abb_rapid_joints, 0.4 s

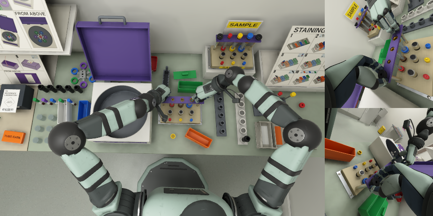R joints 127 21 35 86 5 -56 -101, 503 -81 142, 0 1 -100, -29 96 1, 20, tips 13 23 104, 20 55 105, 5 55 105, -9 36 47. L joints 137 27 43 116 29 1 -37, 499 86 143, -1 1 -100, -84 55 1, 20, tips 11 -22 104, 20 -55 105, 5 -55 105, -8 -35 48. Torso joints 667. Base. Camera 228 81 1036, 25 1 -97, 4 -100 0
T_ROB_R: MoveAbsJ [126.9,21.4,35.2,85.8,4.8,-55.7,-100.8], vmax, fine, tool0;
T_ROB_R: g_MoveTo 19.7;
T_ROB_R: Set_thumb [13.1,22.5,104.2];
T_ROB_R: Set_index [19.8,55.1,105.4];
T_ROB_R: Set_middle [5.2,54.5,104.7];
T_ROB_R: Set_ring [-8.6,35.6,47.3];
T_ROB_L: MoveAbsJ [137.3,27.2,42.5,115.9,29.5,0.6,-37.0], vmax, fine, tool0;
T_ROB_L: g_MoveTo 20.3;
T_ROB_L: Set_thumb [11.0,-22.4,104.5];
T_ROB_L: Set_index [19.6,-55.1,105.1];
T_ROB_L: Set_middle [5.5,-55.4,105.5];
T_ROB_L: Set_ring [-8.3,-34.9,48.3];
Set_torso [667.1];
Set_base [0.0,0.0,0.0];

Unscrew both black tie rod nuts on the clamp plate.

T_ROB_R: MoveAbsJ [119.8,3.4,25.1,62.3,-11.6,-90.6,-128.7], vmax, fine, tool0;
T_ROB_R: g_MoveTo 4.7;
T_ROB_R: Set_thumb [13.5,36.3,100.2];
T_ROB_R: Set_index [18.8,48.5,103.6];
T_ROB_R: Set_middle [5.2,48.4,102.1];
T_ROB_R: Set_ring [-8.6,36.1,46.7];
T_ROB_L: MoveAbsJ [138.3,5.6,48.3,113.0,58.5,0.4,25.3], vmax, fine, tool0;
T_ROB_L: g_MoveTo 5.2;
T_ROB_L: Set_thumb [15.5,-36.9,100.6];
T_ROB_L: Set_index [18.6,-47.9,103.0];
T_ROB_L: Set_middle [4.5,-48.8,103.0];
T_ROB_L: Set_ring [-8.3,-35.7,47.5];
Set_torso [666.3];
